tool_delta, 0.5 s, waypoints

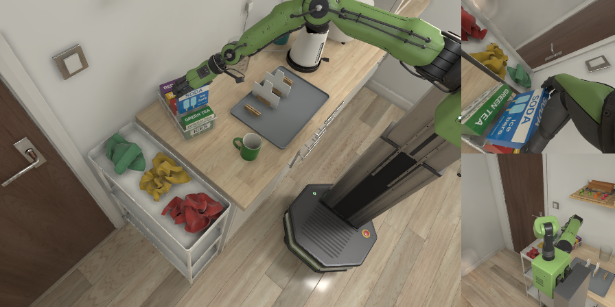R -56 827 766, -27 89 36, -82 -2 -56, 96, tips 15 -19 118, 21 118 117, 4 117 119, -12 112 119. Base. Camera 1049, 9 85 51, 100 -10 0

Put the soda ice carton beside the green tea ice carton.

R517499532501500500500t500513504i499492503m500495501 B500500500
